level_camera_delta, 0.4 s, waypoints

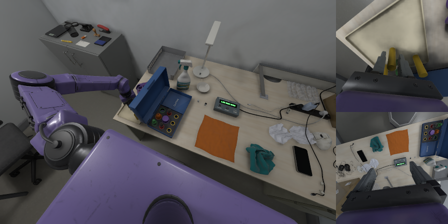R 399 118 167, 0 100 0, -91 0 42, 94. L -251 700 415, 11 98 -18, 86 0 51, 34. Base. Head 25 62. Camera 747, 0 88 47, 100 0 0

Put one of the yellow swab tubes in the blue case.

R500500500 L500500500500500500496 B500500500 E499500
